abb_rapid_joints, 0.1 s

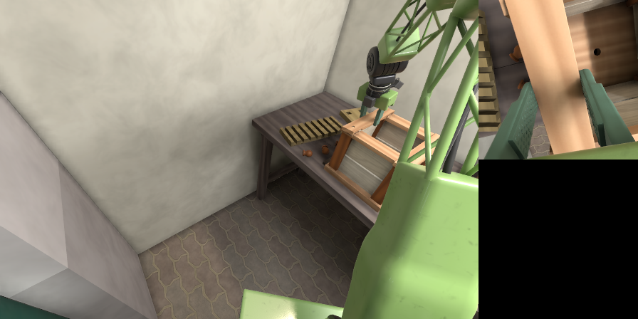R joints 9 28 108 -18 36 51, 793 -166 225, 10 -20 -97, -73 -68 6, 46. Torso joints 560. Base. Camera 20 208 723, 69 12 -71, 17 -99 0
MoveAbsJ [9.3,28.4,108.5,-18.0,36.5,51.3], vmax, fine, tool0;
g_MoveTo 46.2;
Set_torso [560.4];
Set_base [0.0,0.0,0.0];

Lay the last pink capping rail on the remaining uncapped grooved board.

MoveAbsJ [9.2,28.6,108.9,-19.0,36.0,52.4], vmax, fine, tool0;
g_MoveTo 32.3;
Set_base [-0.1,0.2,0.0];
